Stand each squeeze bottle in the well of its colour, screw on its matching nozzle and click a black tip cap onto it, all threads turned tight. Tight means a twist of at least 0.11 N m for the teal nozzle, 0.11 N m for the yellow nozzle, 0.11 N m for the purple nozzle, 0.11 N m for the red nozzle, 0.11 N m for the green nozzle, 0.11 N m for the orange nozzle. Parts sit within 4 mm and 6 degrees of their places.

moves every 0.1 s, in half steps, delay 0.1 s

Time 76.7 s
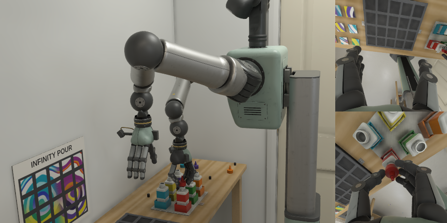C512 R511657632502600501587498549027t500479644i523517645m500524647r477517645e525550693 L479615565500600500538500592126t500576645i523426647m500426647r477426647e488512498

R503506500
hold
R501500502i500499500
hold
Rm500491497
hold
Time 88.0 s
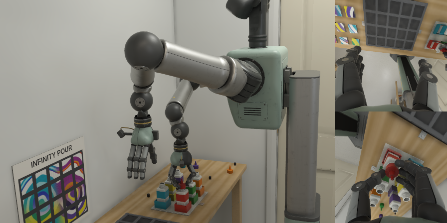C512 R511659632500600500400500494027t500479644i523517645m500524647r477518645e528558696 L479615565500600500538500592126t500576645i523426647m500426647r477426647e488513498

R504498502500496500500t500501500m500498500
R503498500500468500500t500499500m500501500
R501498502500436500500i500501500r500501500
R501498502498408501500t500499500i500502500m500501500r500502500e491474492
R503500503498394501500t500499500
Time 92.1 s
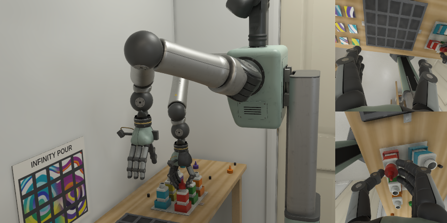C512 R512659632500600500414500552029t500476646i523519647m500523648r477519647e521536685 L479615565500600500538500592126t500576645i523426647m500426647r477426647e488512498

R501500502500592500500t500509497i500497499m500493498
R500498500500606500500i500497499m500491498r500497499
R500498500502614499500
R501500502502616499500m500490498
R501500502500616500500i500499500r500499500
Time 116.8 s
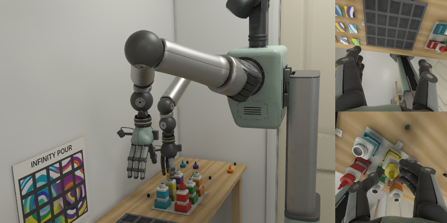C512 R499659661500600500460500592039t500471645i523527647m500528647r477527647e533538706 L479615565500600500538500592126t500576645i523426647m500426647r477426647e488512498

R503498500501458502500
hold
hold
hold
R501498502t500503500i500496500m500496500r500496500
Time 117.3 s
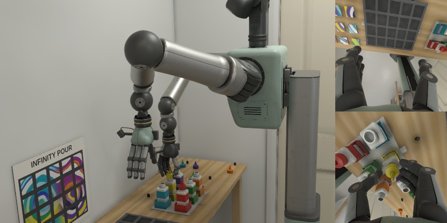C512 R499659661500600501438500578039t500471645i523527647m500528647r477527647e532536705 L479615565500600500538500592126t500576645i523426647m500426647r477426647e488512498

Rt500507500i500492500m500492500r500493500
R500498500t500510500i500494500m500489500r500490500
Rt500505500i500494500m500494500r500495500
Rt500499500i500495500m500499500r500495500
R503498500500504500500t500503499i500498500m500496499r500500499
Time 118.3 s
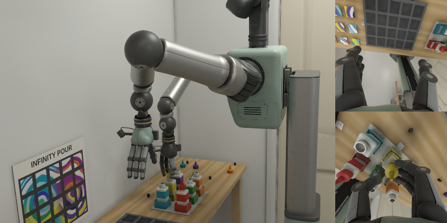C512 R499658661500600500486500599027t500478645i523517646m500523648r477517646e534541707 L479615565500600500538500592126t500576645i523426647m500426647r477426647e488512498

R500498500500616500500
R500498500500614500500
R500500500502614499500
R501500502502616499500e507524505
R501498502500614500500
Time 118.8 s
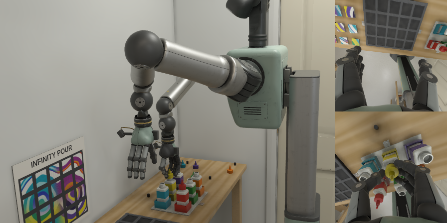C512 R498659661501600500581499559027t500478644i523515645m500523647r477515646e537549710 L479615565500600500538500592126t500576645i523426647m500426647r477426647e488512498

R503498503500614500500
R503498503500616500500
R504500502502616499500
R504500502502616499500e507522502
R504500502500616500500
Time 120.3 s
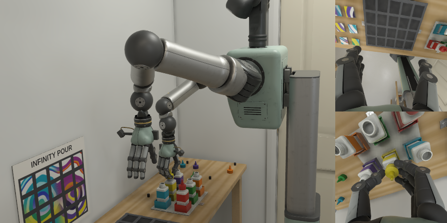C512 R499659662500600500414500449027t500478644i523515645m500523647r477515646e542558713 L479615565500600500538500592126t500576645i523426647m500426647r477426647e488512498

R502498499502610499500
R503500500502596499500e503518497
R502500499500576500500
R502498499500544500500t500506499
Rt500504499i500501500m500491497r500501500
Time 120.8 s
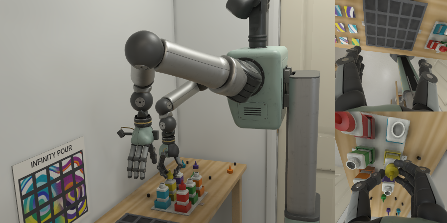C512 R499659661500600500405500531027t500478644i523515645m500523647r477515646e543562713 L479615565500600500538500592126t500576645i523426647m500426647r477426647e488512498

hold
Rt500505499
Rt500504499m500493498
R503498500500502500500t500501500m500498500
R503498500500498500500t500500499m500501500
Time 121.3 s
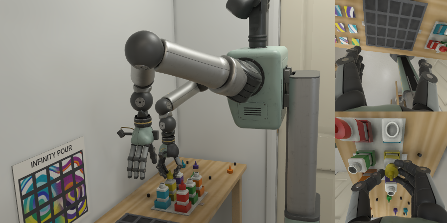C512 R499659661500600500406500534027t500477645i523516645m500523647r477516646e543562713 L479615565500600500538500592126t500576645i523426647m500426647r477426647e488512498

R503498500498468501500t500499500
R503500500498434501500i500501500m500501500r500501500
R504500502501408502500t500499500i500502500m500501500r500502500e490478498
R501498502501392502500t500497500i500504500m500503500r500504500
R501496502498386501500t500494500i500508501m500506500r500509501
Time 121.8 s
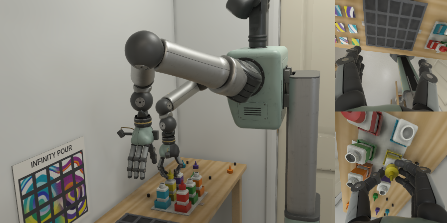C512 R499659661500600501402500481031t500476645i523517645m500525647r477517646e541558713 L479615565500600500538500592126t500576645i523426647m500426647r477426647e488512498

R501498502498386501500i500509501m500504499r500509500e490472498
R503500503500384500500m500501499r500507500
R501498502500384500500r500504500
R501498502500386500500
R501498502498386501500m500499500e486470491
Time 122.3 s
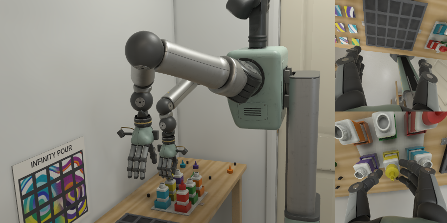C512 R499659662500600500469500405040t500471645i523526646m500529647r477526646e539551712 L479615565500600500538500592126t500576645i523426647m500426647r477426647e488512498

R500498500498384501500i500501500
R500498500498384501500
R503500500500388500500
R502498499500388500500e484472485 Le497500503
R500498500498384501500
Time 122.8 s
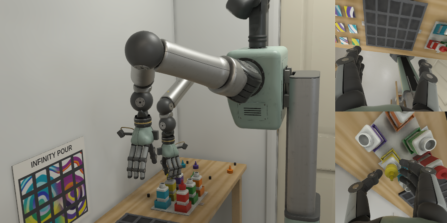C512 R499659662500600500569500427039t500470645i523527646m500528647r477527646e535544709 L479615565500600500538500592126t500576645i523426647m500426647r477426647e488512498

R502498499498384501500e491486489
R502498499501386502500e495496494 Le498498504
R502498499500386503500e497504497
R504500499498386501500e497500497
R504500499500384500500e499502498 Le498498504
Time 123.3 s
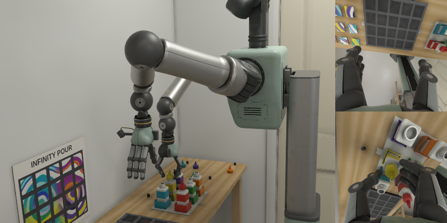C512 R498659661500600500596500527039t500470645i523527646m500528647r477527646e534541707 L479615565500600500538500592126t500576645i523426647m500426647r477426647e488512498

R504498499500386500500
R504498499498386501500e499500498
R503498500498388501500e501506502
R506500500500386500500e501508502 Le498498504
R503498500498384501500 Le497504500
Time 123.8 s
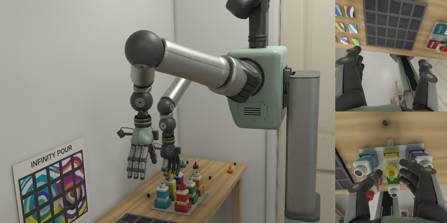C512 R499659661500600500523500597039t500470645i523527646m500528647r477527646e534542707 L479615565500600500538500592126t500576645i523426647m500426647r477426647e488511498

R506498500498386501500
R504498502500404500500
R503498500500424500500
R501498502498460501500
hold
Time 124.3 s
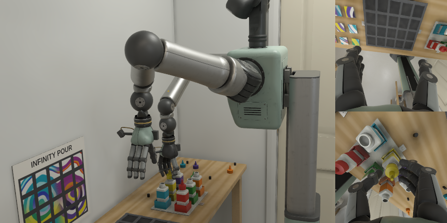C512 R499659661500600500441500580039t500470645i523527646m500528647r477527646e532537705 L479615565500600500538500592126t500576645i523426647m500426647r477426647e488512498

R504498502500498500500
R503498500
Rt500502500i500499500m500498500r500499500
R500498500500502500500t500505500i500496500m500495500r500496500
R501498502500504500500t500509500i500492500m500492500r500492500
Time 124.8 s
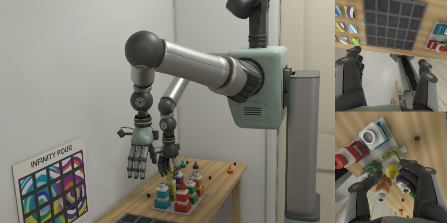C512 R499659661500600500439500579038t500471645i523527646m500527647r477526646e532537705 L479615565500600500538500592126t500576645i523426647m500426647r477426647e488512498

R501498502500502500500t500505500i500497500m500497500r500497500
R503498500500498500500t500504499i500499500m500498500r500499500
R503498500t500506498i500499500m500496499r500499500
R504500502500504500500t500507497i500497499m500495498r500497499
R503500500500532500500
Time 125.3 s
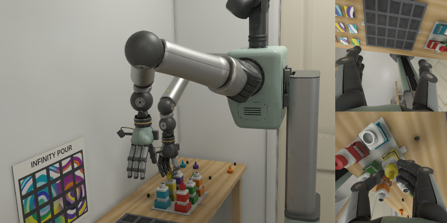C512 R499659661500600500439500579029t500477645i523522646m500524647r477522646e532537705 L479615565500600500538500592126t500576645i523426647m500426647r477426647e488512498

R502498499500564500500t500507498i500497499m500493498r500496499
R501498502500590500500i500498500r500498500
R501498502501604502500m500492498
R501500502500612500500t500505499m500491498
R500500500500616500500i500499500r500499500
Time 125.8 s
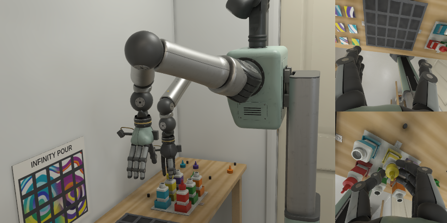C512 R499659661500600500508500600027t500479644i523519646m500524647r477518646e535544709 L479615565500600500538500592126t500576645i523426647m500426647r477426647e488512498

R500500500502614499500e509528508
R501500502502614499500t500506499i500499500
R500498503500614500500
R503498503500614500500e507522505
R503500503502616499500
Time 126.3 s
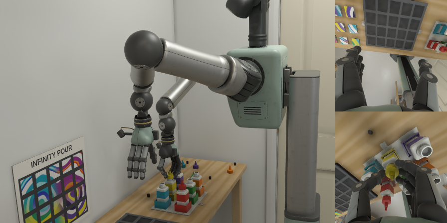C512 R498659661500600500592500540027t500479645i523518646m500524647r477517646e538551711 L479615565500600500538500592126t500576645i523426647m500426647r477426647e488512498

R503498503502616499500
R504498502500614500500t500507498i500499500m500490498r500499500
R504500502500616500500
R504500502502614499500
R503500503502614499500e504518499
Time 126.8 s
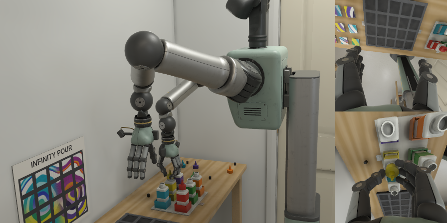C512 R498659662500600500579500438027t500479645i523517646m500524647r477517645e541558713 L479615565500600500538500592126t500576645i523426647m500426647r477426647e488512498

R503500500500616500500e499500498
R503498500500616500500
R506498500502616499500e499500498
R506500500502618499500e496494498
R504500499500614500500
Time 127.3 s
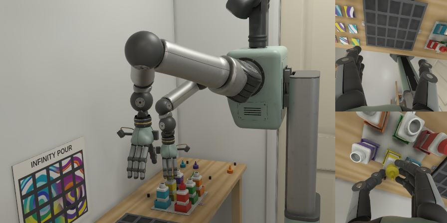C512 R499659662500600500483500401027t500479645i523517645m500524647r477516645e542558713 L479614565500600500538500592126t500576645i523426647m500426647r477426647e488512498

R504498499500616500500i500499500m500489497r500499500e500500500
R504498499500616500500
R502500499500614500500e493494495
R503500500500614500500
R502498499500612500500e502508499
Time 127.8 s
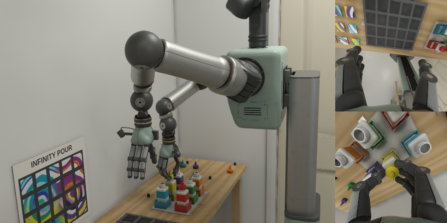C512 R499660662500600500405500469027t500479645i523516645m500524647r477516645e542559713 L479615565500600500538500592126t500576645i523426647m500426647r477426647e488512498

R504500499500596500500
R502498499500574500500
R503498500500542500500
R503498500500514500500
hold
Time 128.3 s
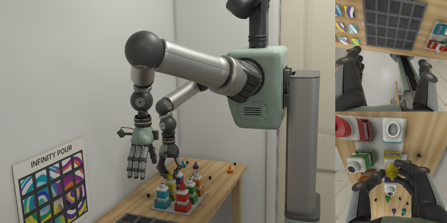C512 R499660661500600500406500534027t500479645i523516645m500524647r477516645e543562713 L479615565500600500538500592126t500576645i523426647m500426647r477426647e488512498

hold
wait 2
R503500500500502500500t500503499m500494499
R503500500500498500500t500499500m500499500
R501498502500470500500i500501500m500501500r500501500
R501498502500438500500t500499500
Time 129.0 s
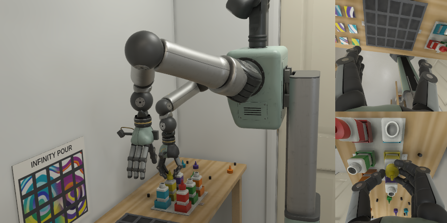C512 R499660661500600500405500531029t500478645i523516645m500524647r477516645e543561713 L479615565500600500538500592126t500576645i523426647m500426647r477426647e488512498

R503498500500412500500t500499500i500502500m500501500r500502500
R503498503498398501500t500499500i500502500m500501500r500502500e490476498
R503498503498392501500t500495500i500506500m500505500r500506500
R503498503498390501500t500493500i500509501r500509501
R503500503500390500500t500495500m500503499r500509501e486474493
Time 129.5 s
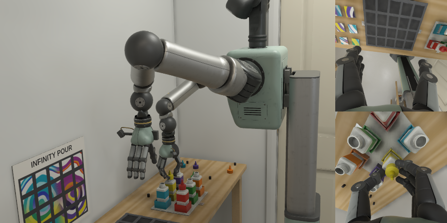C512 R499660662500600500416500446035t500475645i523520646m500528648r477519645e541556713 L479615565500600500538500592126t500576645i523426647m500426647r477426647e488512498

R500498503501392502500i500506501m500500499
R500498500498390501500m500498499
R502498499498390501500t500499500
R501498502500390500500e484470488
R501500502500390500500
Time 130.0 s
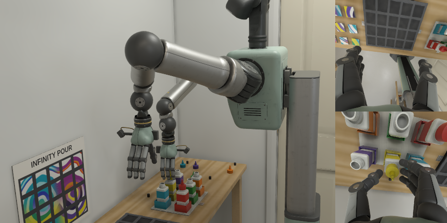C512 R499660662500600500502500400039t500471645i523527647m500528646r477527646e538549711 L479615565500600500538500592126t500576645i523426647m500426647r477426647e488512498

R500498500498392501500
R502498499498392501500
R500498500500392500500e483472483 Le497500503
R500498500500392500500
R502498499498390501500e492490491
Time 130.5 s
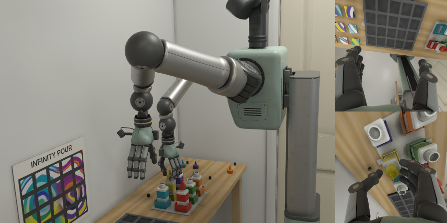C512 R498660662500600500586500450039t500471645i523527647m500528646r477527646e534542707 L479614565500600500538500592126t500576645i523426647m500426647r477426647e488512498

R503500497498390501500e500510500
R502500499498392501500e499508498
R504500499498392501500e499504498
R504498499500390503500e497500497
R504498499500392500500e499502498 Le497498505
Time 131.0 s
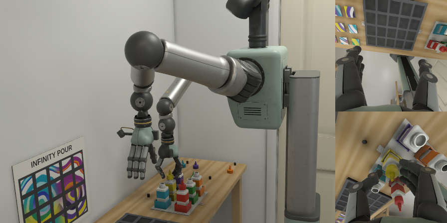C512 R498660661500600500588500548039t500471645i523527647m500528646r477527646e534542707 L479615565500600500538500592126t500576645i523426647m500426647r477426647e488513498

R504498499500392500500e497500497 Le497498505
R504500499498392501500e499504498
R503498500498408501500e501504502
R504498502500430500500
R504498502500460500500
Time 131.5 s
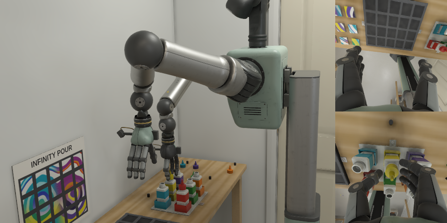C512 R499660661500600500515500599039t500471645i523527647m500528646r477527646e534542707 L479615565500600500538500592126t500576645i523426647m500426647r477426647e488513498

hold
hold
hold
R503500500t500504500i500497500m500497500r500497500
Rt500507500i500493500m500493500r500493500
R503500497t500510500i500490500m500490500r500490500
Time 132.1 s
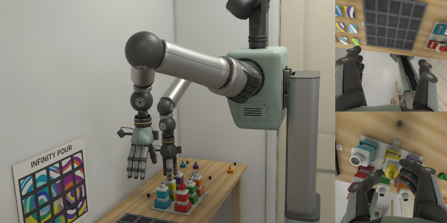C512 R499660661500600500504500600037t500472645i523526647m500527646r477526646e534542707 L479615565500600500538500592126t500576645i523426647m500426647r477426647e488513498

Rt500511500i500489500m500489500r500489500
Rt500503499i500499500m500499500r500500499
R503500500500504500500t500507497i500499499m500496498r500500499
R501500502500528500500t500512494i500498498m500492496r500498498
R500500500500558500500t500513494m500490496
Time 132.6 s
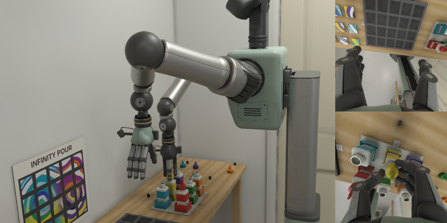C512 R499660661500600500507500600028t500479645i523518646m500524647r477519646e534543707 L479615565500600500538500592126t500576645i523426647m500426647r477426647e488513498

R500498500500584500500t500514495i500494498m500487496r500494498
R500498503501600502500t500512496m500485496r500496499
R501500504500606500500t500511497
R500500503500604500500t500510497m500484496
R503498503500606500500m500483496r500499500
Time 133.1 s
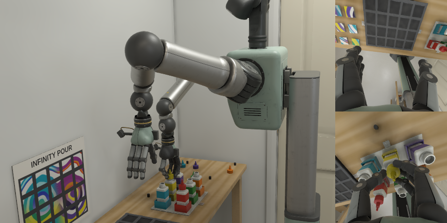C512 R498660661500600500580500560026t500482644i523512644m500526647r477513644e537550710 L479615565500600500538500592126t500576645i523426647m500426647r477426647e488513497

R503498503502606499500t500511496r500499500e510522505
R503500503502604499500
R503500503500606500500
R504500505500608500500
R504498505500608500500e510520505
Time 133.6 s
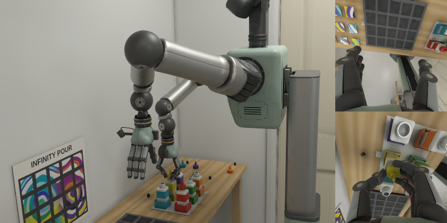C512 R498660662500600500594500466026t500482644i523512644m500526647r477512644e541557712 L479615565500600500538500592126t500576645i523426647m500426647r477426647e488512498

R504498502502608499500
R504500502502606499500
R504500502500606500500e503508500
R506500500500604500500e497494500
R506498500500606500500
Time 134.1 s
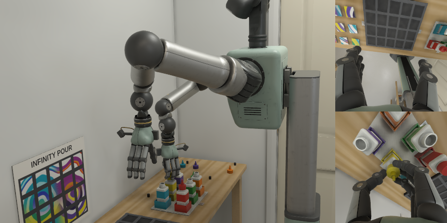C512 R499660662500600500523500403026t500482644i523512644m500526647r477512644e542559713 L479615565500600500538500592126t500576645i523426647m500426647r477426647e488512498

R506498500502604499500e499500498
R506498500502588499500t500511497i500499500m500482495
R504498499500572500500e499500498
R506500500500558500500
R503498500501548502500e495494497
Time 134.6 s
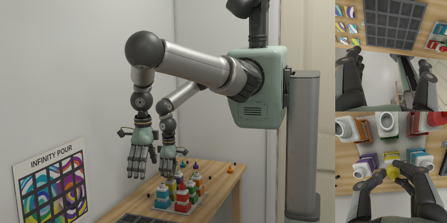C512 R499660662500600500445500417026t500482644i523512644m500526647r477512644e543560713 L479615565500600500538500592126t500576645i523426647m500426647r477426647e488512498

R503498500500544500500t500512495i500497499m500480494r500498500e493492495
R503498497500542500500
R504500499500542500500
R504498499500540500500
R503498500500532500500i500500501
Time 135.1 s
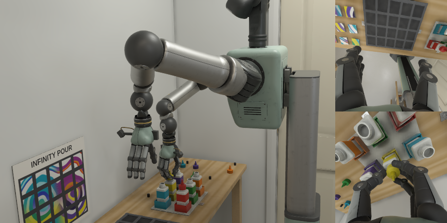C512 R500660662500600500416500446026t500482644i523510644m500526647r477510644e543561713 L479615565500600500538500592126t500576645i523426647m500426647r477426647e488512498

R503500500500520500500e495496497
R503498500500514500500
R503498500500498500500
hold
hold
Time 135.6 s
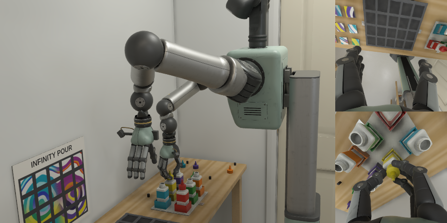C512 R500660662500600500411500455026t500482644i523510645m500526647r477510644e543560713 L479615565500600500538500592126t500576645i523426647m500426647r477426647e488512498

hold
hold
R502498499500502500500t500509497i500500499m500485496
Rt500503499i500500499m500495499
R500498500t500499500i500501500m500501500
R500498500500500500500r500501500
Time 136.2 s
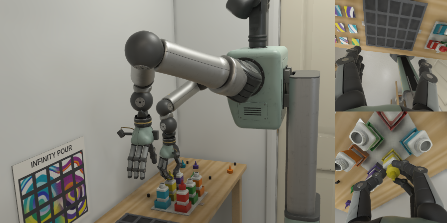C512 R499660662500600500411500455028t500481645i523510644m500527647r477510644e543560713 L479615565500600500538500592126t500576645i523426647m500426647r477426647e488512498

Rt500499500i500502501m500501500r500502500
hold
R500498500t500497500i500504501m500503500r500504501
Rt500493500i500510501m500506499r500510501
R502496499t500488500i500516501m500509499r500515502
R503490500t500487500i500518501m500510499r500518502
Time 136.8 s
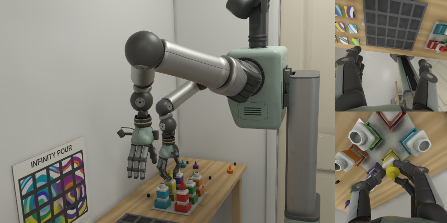C512 R499660662500600500411500455034t500478645i523514645m500530647r477514644e542560713 L479615565500600500538500592126t500576645i523426647m500426647r477426647e488512498

R503470500t500487500i500517501m500510500r500517502e494470502
R504452505t500489500i500514501m500509500r500515501e495454507
R509444513i500509500m500505500e501442513
R519450528m500502500e514446522
R531468558m500499500
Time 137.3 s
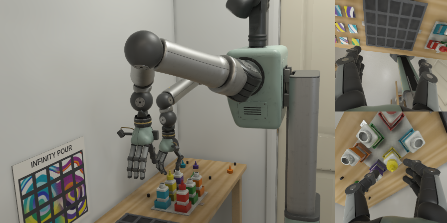C512 R500650663499600500411500455064t500461645i523537647m500543647r477538647e543548716 L479615565500600500538500592126t500576645i523426647m500426647r477426647e488512498

R546490584500502500500i500501500m500498500
R557512602m500497500
R558530606500502500500m500497500
R556544605500504500500
R554552602500504500500
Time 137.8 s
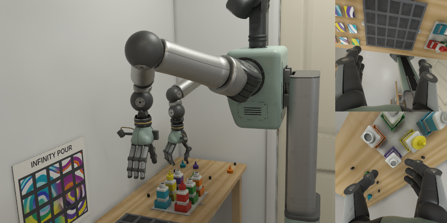C512 R513652688500600500410500456063t500460645i523539647m500540647r477539647e566549731 L479614565500600500538500592126t500576645i523426647m500426647r477426647e488512498

R553556597500504500500
R552560593
R548560586500502500500
R540554574500502500500
R530544556e518508503
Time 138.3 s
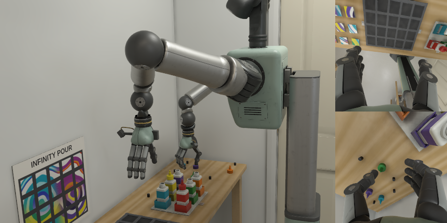C512 R526668713500600499409500459062t500460645i523539647m500540647r477539647e583554736 L479614565500600500538500592126t500576645i523426647m500426647r477426647e488512498

R520530535
R510514515
R505504503
hold
hold
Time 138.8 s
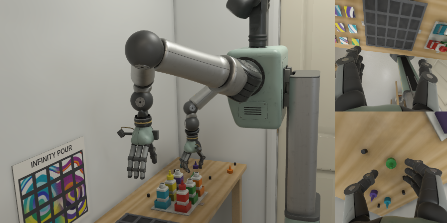C512 R529674720500600499409500459062t500460645i523539647m500540647r477539647e585555736 L479615565500600500538500592126t500576645i523426647m500426647r477426647e488512498

hold
hold
hold
R499496496
hold
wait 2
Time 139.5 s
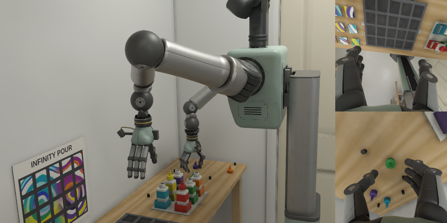C512 R529674720500600499409500459062t500460645i523539647m500540647r477539647e584554736 L479614565500600500538500592126t500576645i523426647m500426647r477426647e488512498

R502520496t500504500i500497500m500496500r500496500
R502540496t500507500i500493500m500493500r500493500
R503544497t500510500i500490500m500490500r500490500
R500536497t500512500i500488500m500489500r500489500
R502528499t500512500i500488500m500488500r500488500
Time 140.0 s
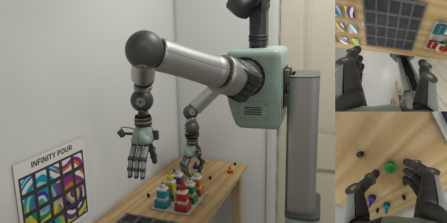C512 R529682720500600499409500459049t500466645i523532647m500533647r477532647e581559735 L479614565500600500538500592126t500576645i523426647m500426647r477426647e488512498

R502518499501500502500t500512500i500488500m500488500r500488500
R503508497t500503500i500499500m500499500r500499500
R502502499t500505498i500498499m500497499r500498499
Rt500507498i500498499m500496499r500498499
Rt500509497i500495499m500494498r500494499
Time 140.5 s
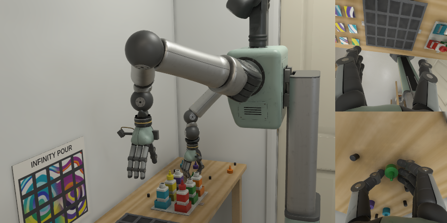C512 R529685719500600500409500459029t500477645i523522646m500524647r477522646e580561734 L479614565500600500538500592126t500576645i523426647m500426647r477426647e488512498

hold
Rm500493498
Rt500506499i500498500
Rt500505499m500491498
hold
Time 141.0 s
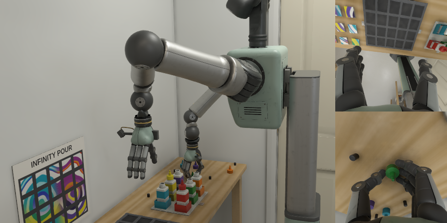C512 R529685719500600500409500459027t500480644i523518646m500525647r477517646e580561734 L479614565500600500538500592126t500576645i523426647m500426647r477426647e488512498

hold
R501476492500498500500
R497454479500490500500
R495442454500462500500e490470504
R492440430500434500500e477466501
